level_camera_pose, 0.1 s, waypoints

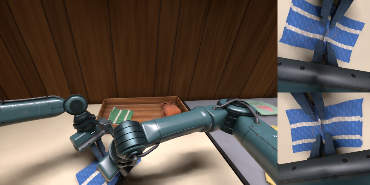R -84 390 211, -31 92 23, 61 1 79, 9. L -132 390 246, 31 92 -23, -61 0 -80, 8. Base. Camera 1211, 0 47 88, 100 0 0
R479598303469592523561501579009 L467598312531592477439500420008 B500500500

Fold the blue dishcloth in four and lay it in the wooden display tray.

R479591303469592523561501579004 L467591312531592477440500420005
